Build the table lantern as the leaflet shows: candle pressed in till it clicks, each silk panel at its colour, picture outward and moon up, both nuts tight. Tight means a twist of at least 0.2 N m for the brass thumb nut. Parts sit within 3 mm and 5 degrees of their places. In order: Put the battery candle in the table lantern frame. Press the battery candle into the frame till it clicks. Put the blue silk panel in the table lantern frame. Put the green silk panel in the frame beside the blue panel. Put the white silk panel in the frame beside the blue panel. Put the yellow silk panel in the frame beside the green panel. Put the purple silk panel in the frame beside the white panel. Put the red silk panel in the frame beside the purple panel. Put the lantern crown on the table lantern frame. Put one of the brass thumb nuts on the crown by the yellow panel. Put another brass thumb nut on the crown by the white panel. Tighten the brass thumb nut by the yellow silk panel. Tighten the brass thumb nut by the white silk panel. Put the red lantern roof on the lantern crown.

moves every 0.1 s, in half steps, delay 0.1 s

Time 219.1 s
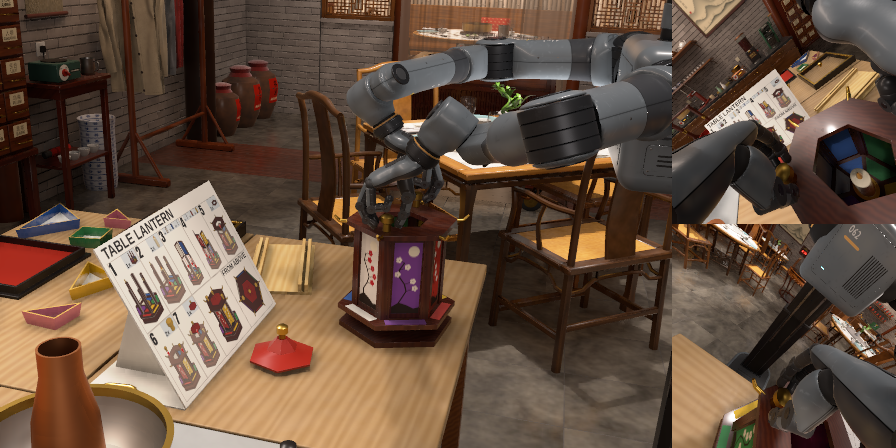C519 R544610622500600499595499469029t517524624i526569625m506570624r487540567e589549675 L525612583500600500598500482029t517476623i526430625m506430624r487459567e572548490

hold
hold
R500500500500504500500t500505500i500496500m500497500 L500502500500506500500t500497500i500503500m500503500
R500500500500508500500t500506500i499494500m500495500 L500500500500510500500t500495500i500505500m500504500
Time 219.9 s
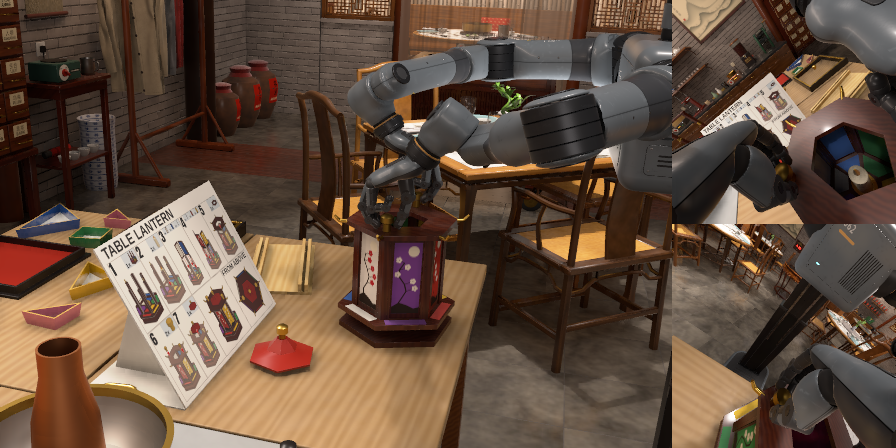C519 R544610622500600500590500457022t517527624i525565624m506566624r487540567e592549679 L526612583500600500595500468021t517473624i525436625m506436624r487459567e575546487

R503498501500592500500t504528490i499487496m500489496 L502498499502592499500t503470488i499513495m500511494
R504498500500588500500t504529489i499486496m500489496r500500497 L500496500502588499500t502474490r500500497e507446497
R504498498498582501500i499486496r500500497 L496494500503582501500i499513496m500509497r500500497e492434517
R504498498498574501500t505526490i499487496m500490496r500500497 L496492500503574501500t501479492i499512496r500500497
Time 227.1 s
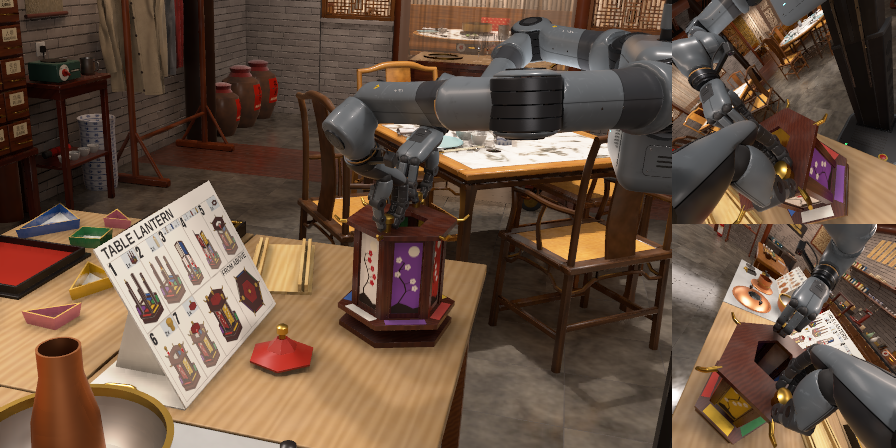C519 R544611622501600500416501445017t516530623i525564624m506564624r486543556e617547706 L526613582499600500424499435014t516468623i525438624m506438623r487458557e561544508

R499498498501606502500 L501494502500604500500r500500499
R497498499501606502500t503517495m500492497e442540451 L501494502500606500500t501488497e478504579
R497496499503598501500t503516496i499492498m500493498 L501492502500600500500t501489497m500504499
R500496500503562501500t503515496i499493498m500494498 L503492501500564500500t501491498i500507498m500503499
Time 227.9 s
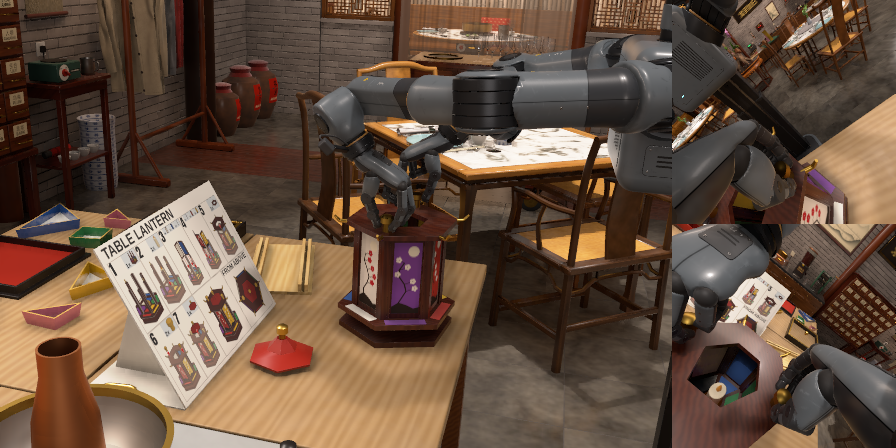C519 R544611622499600500407500536018t516529624i525564624m506564624r486543556e606560696 L525613582499600500403499524014t516468623i525438624m506438624r486457556e555546525

R500498500502496499500t501503500i500499500m500499500 L503494501500496500500t500499500i500501500
R502498499500486500500t500500499i500501500m500501500 L503494501500486500500t500499500i500500499m500500499
R503498501500450500500t500499500 L502496499500450500500t500500499i500499499m500499499
R504500500500414500500t500499500i500502500m500502500 L502496499500414500500t500501500i500498500m500498500e512492447
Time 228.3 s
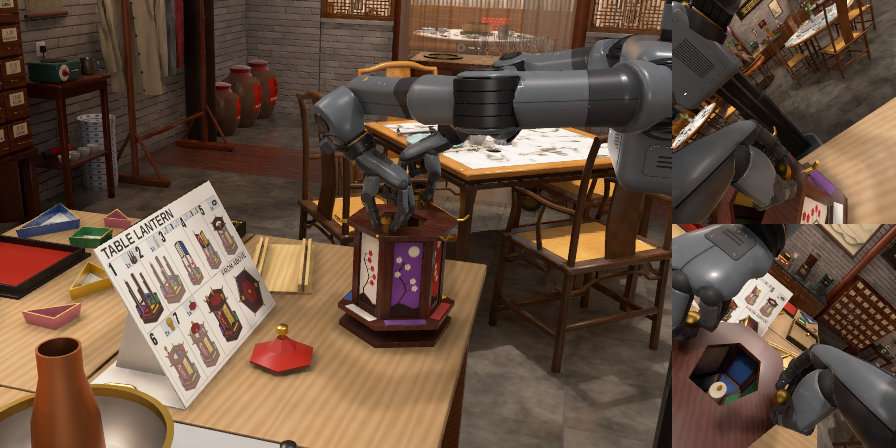C519 R544611621500600500404500527021t516527624i525564625m506565625r486543556e609558699 L525613583499600500401499515017t516470623i525437624m506437624r486457556e556546522

R505502502500398500500t500498500i500503500m500502500 L504496498502398499500t500502500i500498500m500498500
R503500503499394498500t500497500i500504500m500504500e547450538 L504498500501394497500t500505500i500495500m500496500r500501501
R503500501497400499500 L502500499501400497500t501505500i501495500m500495500r500502505
R503502501497406499500i500502500r500499502 L501502497500408500500t501505500m500497500r500503507
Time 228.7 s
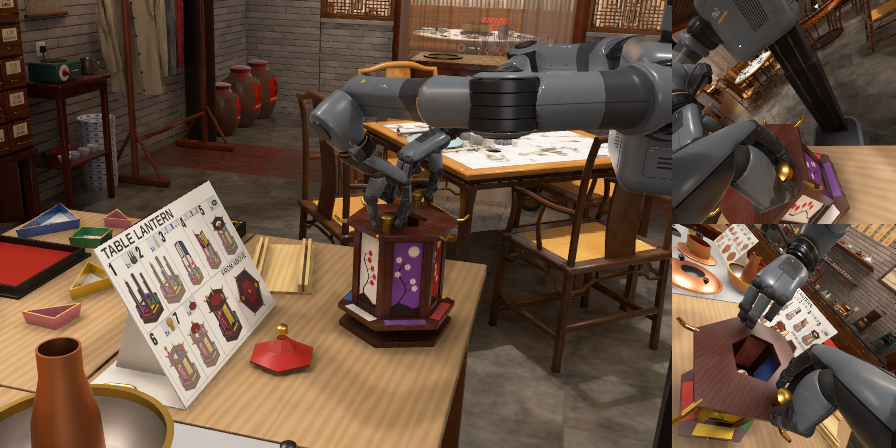C519 R544610622500600501410501455027t516524624i525568625m506568625r486543556e618549706 L526612583500600499417499444025t516474623i525432624m506432624r486457557e561543507

R501502502498414501500r500499505e484406487 L501502497500416500500t501502500i500499500r500502507e539478433
R498498505498424501500r500498506 L502500499502422499500r500501505
R496496506500430500500t500501500r500498506 L502500499502426499500t500499500r500500503
R500500500499428498500r500499505 L504504500500426500500e534468459
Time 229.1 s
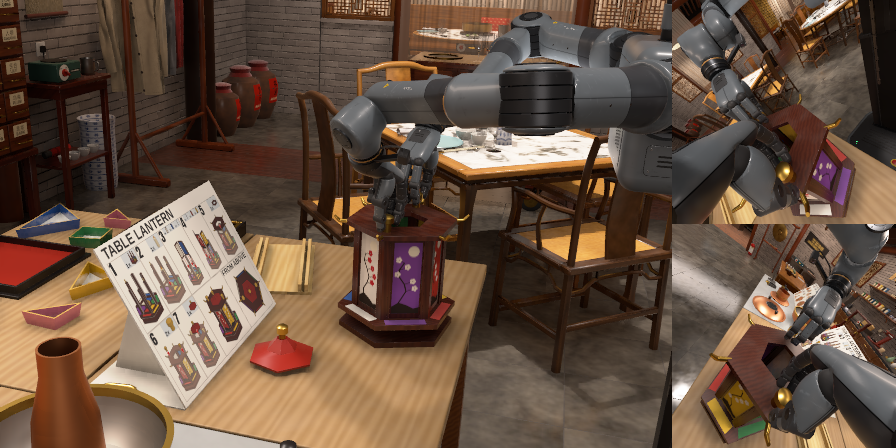C519 R544611622499600500452500412029t516523624i526569625m506569625r487541562e614536704 L526612582500600499464499407030t517477623i526430625m506430624r487460565e569538495

R500500500499426498500 L503502501500426500500
R501498502499424498500r500500502 L501502502500426500500e528462475
R502498499499426498500 L500502500500428500500
R501500497499432498500r500500501 L503500501501434502500
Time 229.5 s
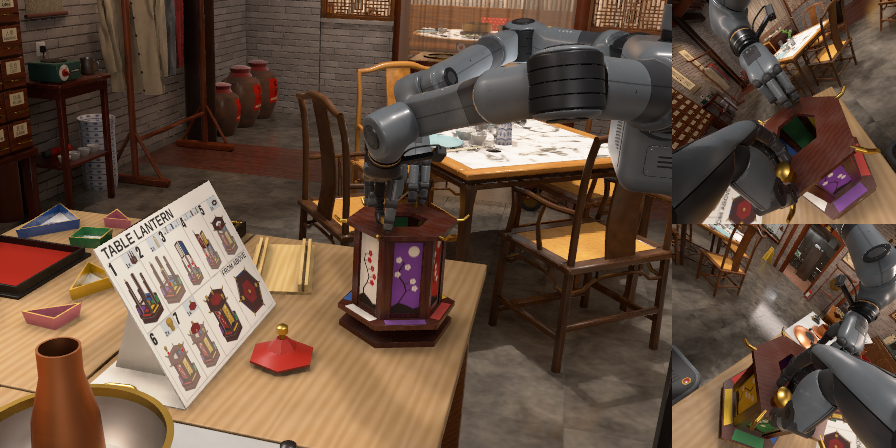C519 R544610622499600500505500400028t517524624i526569625m506570625r487540566e607543698 L526613583501600499518499402029t517476623i526430625m506430624r487460566e575531489

R500500500501434497500 L505502502501436502500e518520477
R500500500501430497500 L504502500500432500500e513550479
R498500501502420499500 L502502499500422500500e508568483
R498500501502412499500 L498500501501412502500
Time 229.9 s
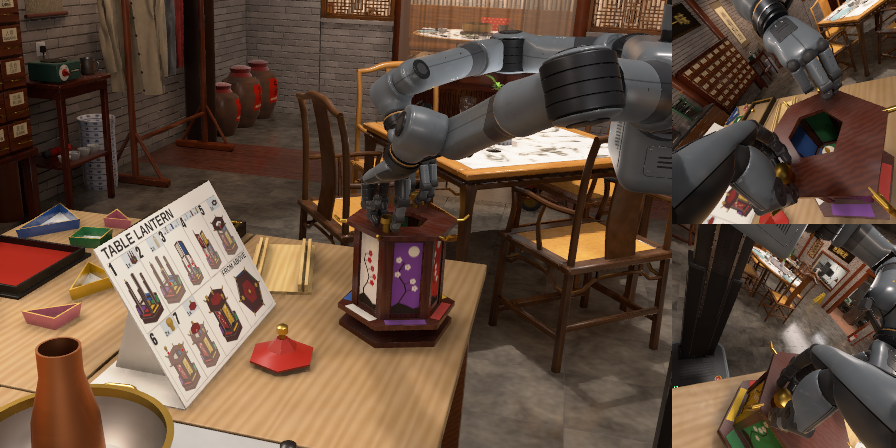C519 R544610622500600499554499416028t517524624i526569625m506570625r487540567e597547688 L526612583501600499563498423029t517476623i526430625m506430624r487460566e577539485

R497500499502404499500e450500424 L499500503499402503500
R499500498502408499500 L499498503499406503500
R500500500502442499500 L499500503499442503500
hold
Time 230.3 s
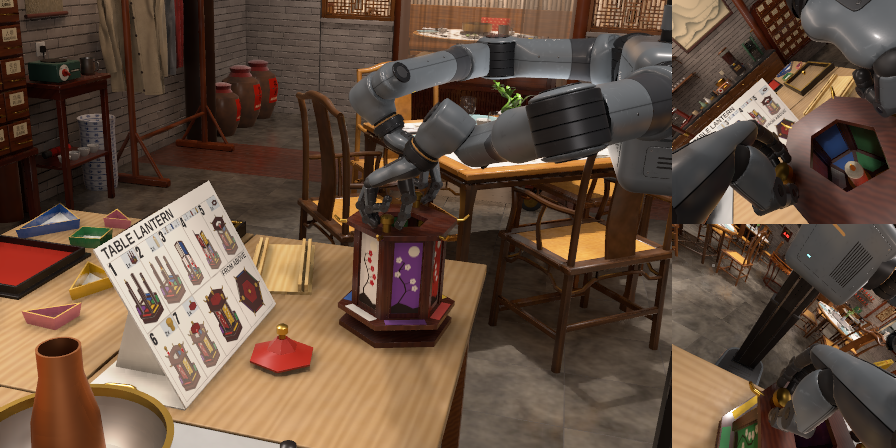C519 R544611622500600499594499465028t517524624i526569625m506570625r487540567e589548675 L526612583500600501597500478029t517476623i526430625m506430624r487460566e573547490

hold
L502500499
hold
hold
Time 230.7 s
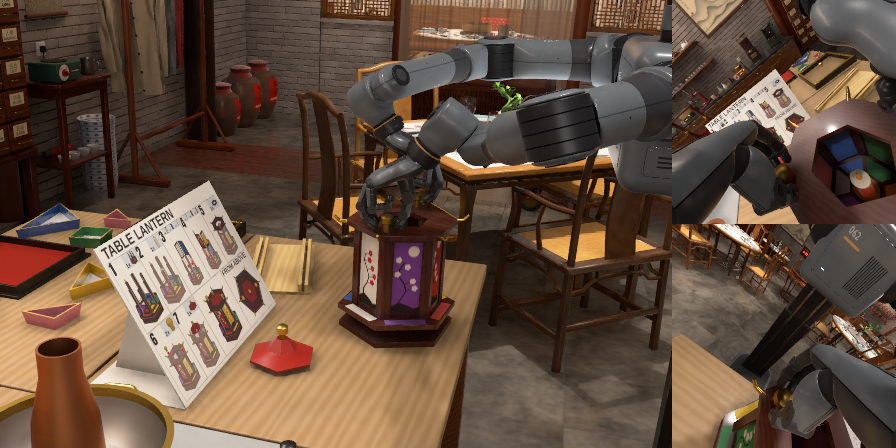C519 R544611622500600499595500469028t517524624i526569625m506570625r487540567e589548675 L526612583500600500598500481029t517476623i526430625m506430624r487460566e572548490

hold
hold
Rt500501500i500499500m500499500 L502500499
R501498502500504500500t500506500i500495500m500495500 L502500499500502500500t500496500i500505500m500504500
